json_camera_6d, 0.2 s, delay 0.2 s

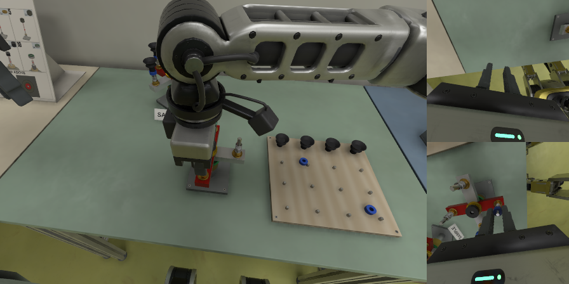R -20 36 347, 0 63 78, -12 77 -62, 18. L -313 -77 308, 0 63 78, 88 38 -30, 25. Base. Camera 1243, 0 -63 -78
{"right": {"position": [-0.020, 0.036, 0.347], "rotation": [0.993, 0.090, -0.073, -0.115, 0.773, -0.623], "gripper": 0.018}, "left": {"position": [-0.313, -0.077, 0.308], "rotation": [0.484, -0.682, 0.549, 0.875, 0.378, -0.303], "gripper": 0.025}, "base": [0.000, 0.000, 0.000]}

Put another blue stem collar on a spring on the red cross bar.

{"right": {"position": [-0.020, 0.036, 0.347], "rotation": [0.993, 0.090, -0.073, -0.116, 0.774, -0.622], "gripper": 0.029}, "left": {"position": [-0.313, -0.077, 0.308], "rotation": [0.484, -0.681, 0.549, 0.875, 0.378, -0.303], "gripper": 0.025}, "base": [0.000, 0.000, 0.000]}
